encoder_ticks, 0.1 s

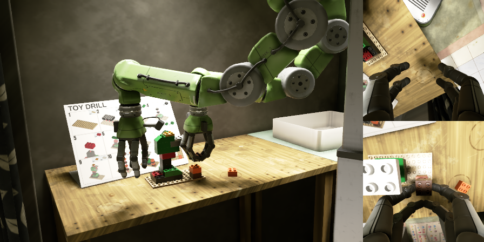R joints -39 -11 35 74 135 120 -62, 393 34 85, 7 -4 -100, -50 -87 0, 25, tips 19 -19 146, 18 22 146, -18 5 141, -18 -5 141. L joints 16 -26 59 67 137 124 60, 422 300 120, 0 0 -100, -50 87 0, 57, tips 18 37 147, 18 -37 147, -18 -37 146, -18 36 146. Torso joints 841. Base. Camera -233 901 427, 61 -77 -20, -79 -62 -4
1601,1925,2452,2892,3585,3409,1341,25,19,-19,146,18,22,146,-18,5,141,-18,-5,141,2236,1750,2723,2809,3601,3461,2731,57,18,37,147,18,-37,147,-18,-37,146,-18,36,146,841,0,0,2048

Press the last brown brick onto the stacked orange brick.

1602,1941,2432,2880,3605,3379,1355,10,19,6,134,18,-15,128,-18,-14,130,-18,14,130,2236,1749,2723,2810,3601,3462,2730,58,18,37,147,18,-37,147,-18,-37,146,-18,36,146,841,0,0,2048
